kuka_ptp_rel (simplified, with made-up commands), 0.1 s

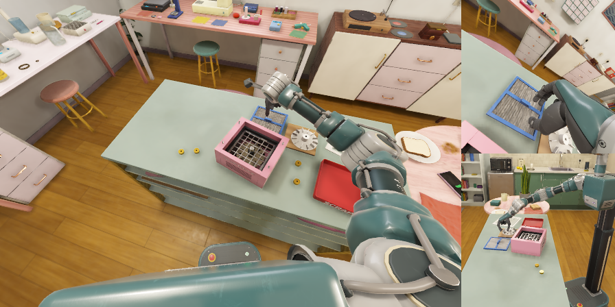R joints 57 39 -61 82 30 -77 69, 669 -231 132, 1 1 -100, 87 -49 0, 32, tips 15 23 124, 24 71 126, 6 71 125, -10 41 66, -22 39 59. Torso joints 760. Base. Head -5 58. Camera 123 -10 666, 53 -4 -85, -9 -100 0

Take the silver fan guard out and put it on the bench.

PTP_REL {A1 -0.60, A2 0.73, A3 0.17, A4 3.65, A5 -0.27, A6 -2.31, A7 1.61}
